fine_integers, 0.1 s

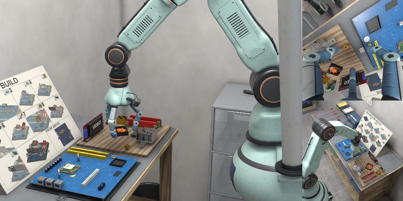R 441 72 97, 0 0 -100, 89 46 0, 79, tips 0 -48 146, 41 24 146, -41 24 146. Base. Camera 3 1193 605, 27 -91 -32, -96 -28 0
44142,7210,9697,-16267,-26860,-33,7861,0,-4775,14638,4067,2351,14643,-4087,2358,14647,0,0,0

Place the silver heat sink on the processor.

41574,2908,9797,-19474,-24748,-28,7966,0,-4808,14676,4088,2320,14639,-4091,2305,14621,2,2,0
